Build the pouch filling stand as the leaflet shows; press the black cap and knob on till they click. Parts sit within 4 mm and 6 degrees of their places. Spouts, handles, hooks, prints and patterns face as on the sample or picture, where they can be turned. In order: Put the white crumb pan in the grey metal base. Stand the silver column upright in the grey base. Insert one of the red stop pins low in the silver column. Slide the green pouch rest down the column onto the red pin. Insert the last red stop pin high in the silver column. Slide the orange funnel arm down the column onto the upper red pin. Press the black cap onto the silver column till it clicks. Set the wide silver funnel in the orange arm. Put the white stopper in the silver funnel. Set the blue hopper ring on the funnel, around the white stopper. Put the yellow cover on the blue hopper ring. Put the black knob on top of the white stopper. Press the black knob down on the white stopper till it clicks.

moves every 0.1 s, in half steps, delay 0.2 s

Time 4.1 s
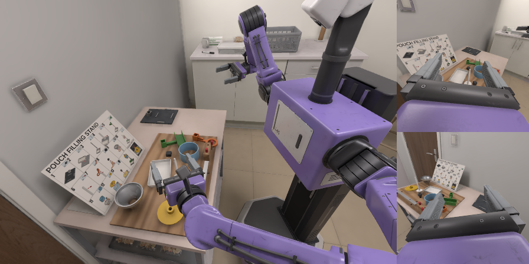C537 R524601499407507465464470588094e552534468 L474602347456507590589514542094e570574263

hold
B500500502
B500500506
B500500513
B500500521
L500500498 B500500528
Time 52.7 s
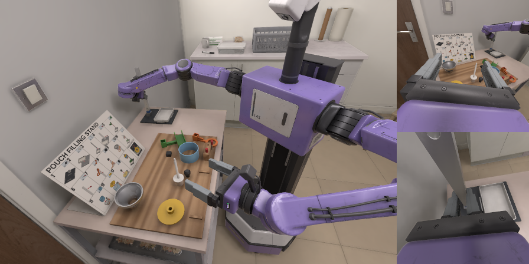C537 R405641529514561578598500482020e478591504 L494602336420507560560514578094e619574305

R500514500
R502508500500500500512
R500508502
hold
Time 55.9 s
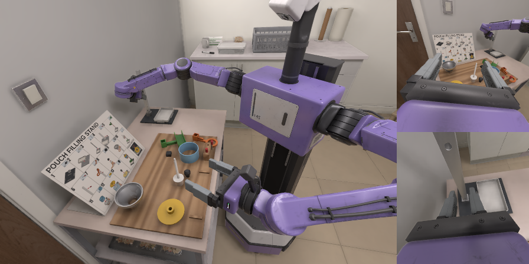C537 R405636518515563576599494486032e476587500 L495602336420507560560514578094e619574305

R530508455479478468500
R530508455477478468500
R530510457475476468500
R530510457475476468500
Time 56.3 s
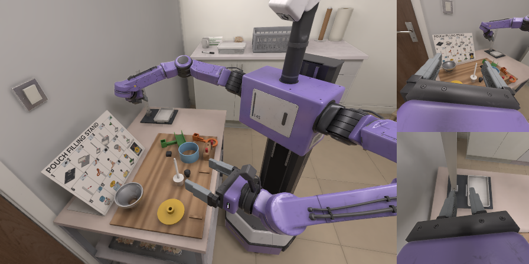C537 R410637510517569571597475500032e477586502 L495602336420507560560514578094e619574305

R530510457475476470500
R530508457476476472503
R530508457476474472500
R531508459476474472500
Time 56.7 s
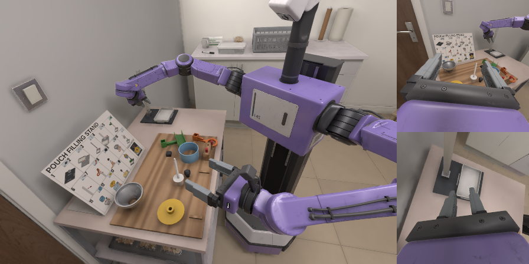C537 R415639503521575563589458520032e478584503 L495602336420507560560514578094e619574305

R531508459476474472500
R531508459474474474500
R531508459474472476500
R531508459474472476500
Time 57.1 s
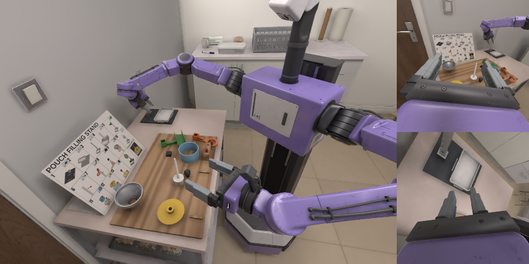C537 R421641494526581553574448543035e480583505 L495602336420507560560514578094e619574305

R531508459474472476500
R533508459472472476500e505512514
R533506459472470478500
R531506459472470480500
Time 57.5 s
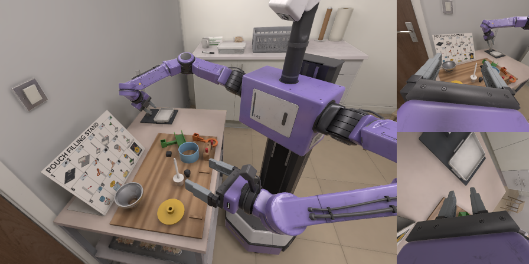C537 R427642486529584545556447564035e481584507 L495602336420507560560514578094e619574305

R531506459472470480500
R531506459470470480500
R531506461470470480500
R531506461470470482500
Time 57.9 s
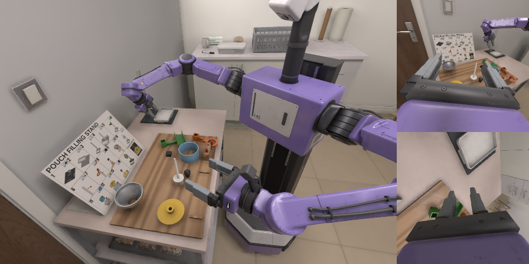C537 R432643479533588535535454581035e481586509 L495602336420507560560514578094e619574305

R533504461471470484500
R533506461471470484500
R533504461471470484500
R531504459469470487500
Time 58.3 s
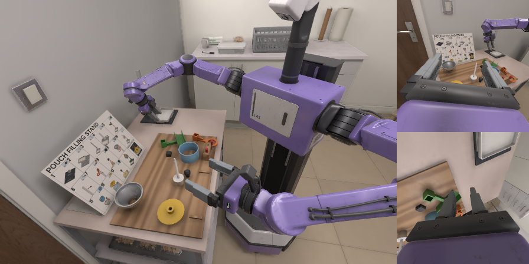C537 R438644472536590526514467593035e482588511 L494602336420507560560514578094e619574305

R531504461469468489500
R531504461469468489500
R533504461469468489500
R533502461469470491500
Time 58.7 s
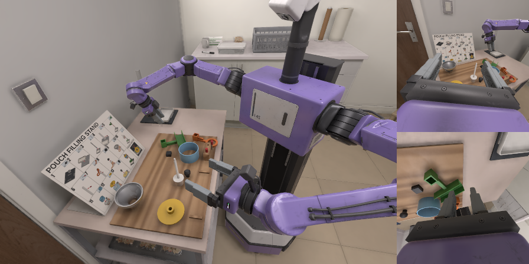C537 R443645465540590516493486599035e483589513 L494602336420507560560514578094e619574305

R533502463467470491500
R533502463467470493500
R533502463467470493500
R533502463467470495500
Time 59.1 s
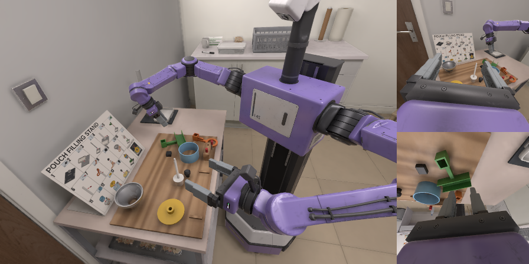C537 R449646458542590508475503597035e484590514 L495602336420507560560514578094e619574305

R533502463467468495500
R531502463466468497500
R533502465466470497500
R533502465466470497500
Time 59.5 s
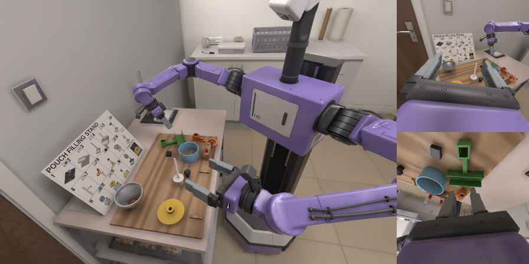C537 R455646452545589498457524587035e485592516 L495602336420507560560514578094e619574305

R533502465466470499500
R533500465466470499500
R533500467466470501500
R535500467466470501500
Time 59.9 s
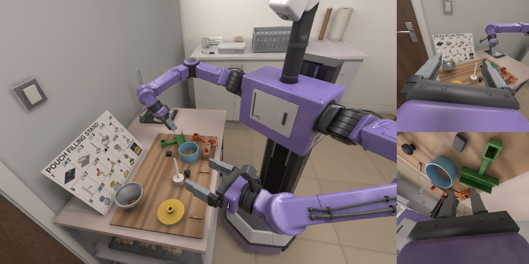C537 R461647444548587487440543568035e486594518 L495602336420507560560514578094e619574305

R535502467464472503500
R535502469464472503500
R533502469464472505500
R534500471464472507500
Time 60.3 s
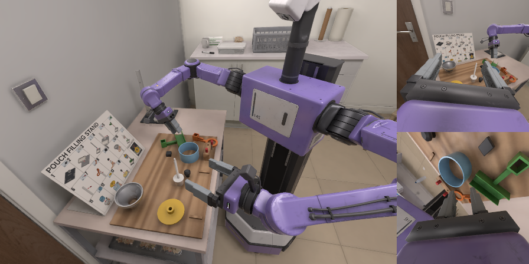C537 R467647438550584478429554545035e488596519 L495602336420507560560514578094e619574305

R535500469464472507500
R536500471464472507500
R538502471465474509500
R536502473465474509500
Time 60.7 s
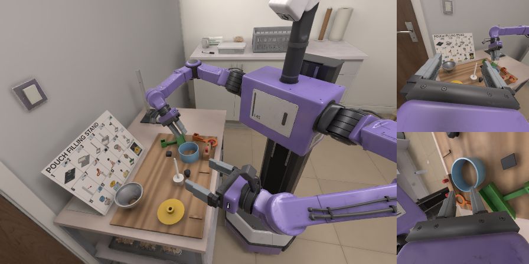C537 R474647432552580469421558518035e489597521 L495602336420507560560514578094e619574305

R538502475465474511500
R538502477465474511500
R538502477465476511500
R538504477465476513500
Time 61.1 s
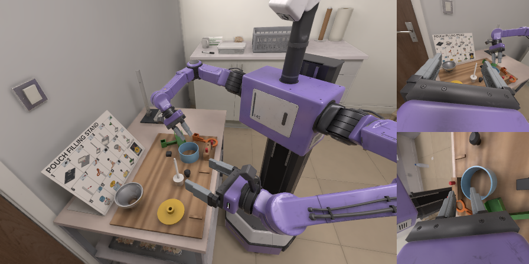C537 R480648427553575460416554492035e491599523 L495602336420507560560514578094e619574305

R538504479463476515500
R540504480463476515500
R541504482463476515500
R541506482465476517500
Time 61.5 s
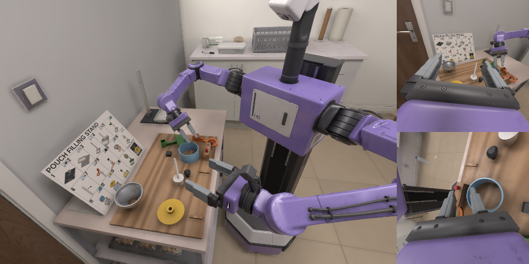C537 R487648423553570452415542468035e494601526 L495602336420507560560514578094e619574305

R541508484465478519500
R541508486465480519500
R539508491467482519500
R536508493471482516500
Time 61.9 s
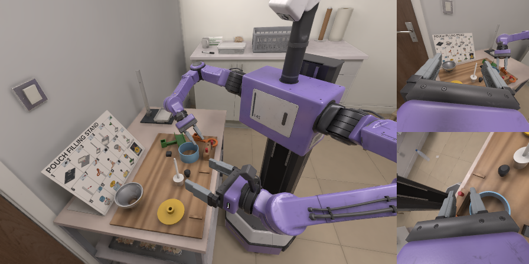C537 R495650420553565445418523448035e497604528 L494602336420507560560514578094e619574305

R530508495477486514500
R522506496483490509500
R516504497489494507500
R510502499492496505500
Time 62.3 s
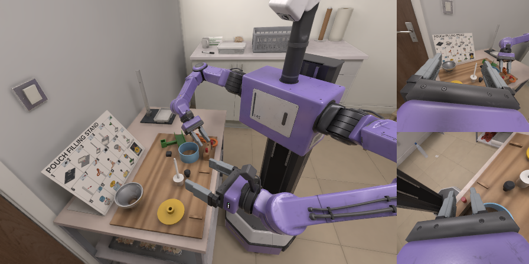C537 R500651419553561440422507438035e500605530 L495602336420507560560514578094e619574305

R506502499
hold
hold
hold
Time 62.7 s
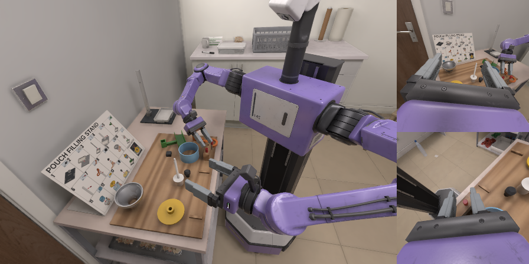C537 R503652418552559438424500435035e501606531 L495602336420507560560514578094e619574305

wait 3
R500520498
R502540496
R502552498
R500546500
R500530500
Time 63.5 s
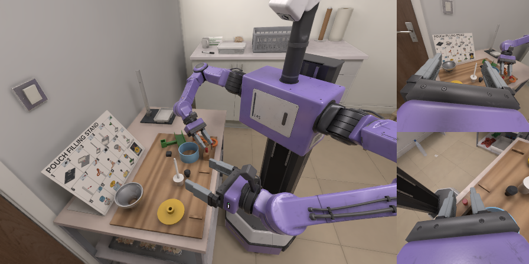C537 R503656418552559438424500435035e499606530 L495602336420507560560514578094e619574305

hold
R500502500
R500500500500500500465
hold
